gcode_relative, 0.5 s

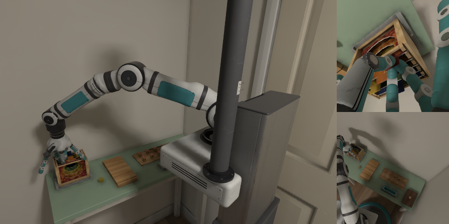R 647 420 139, 15 -4 -99, 98 -14 15, 2, tips 0 -7 145, 93 -30 144, 7 7 148, -7 7 148, -94 -31 144. Camera -306 628 711, 68 -65 -34, -68 -73 2

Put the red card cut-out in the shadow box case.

G91 G1 X0.0 Y0.1 Z0.0 A0.0 B0.0 C0.0 S14.5
M100 (thumb) 0.0 -10.1 1.0
M100 (index) 11.1 -3.9 -7.1
M100 (middle) 4.3 5.0 -0.3
M100 (ring) -4.2 4.9 -0.4
M100 (little) -9.6 -3.0 -7.3
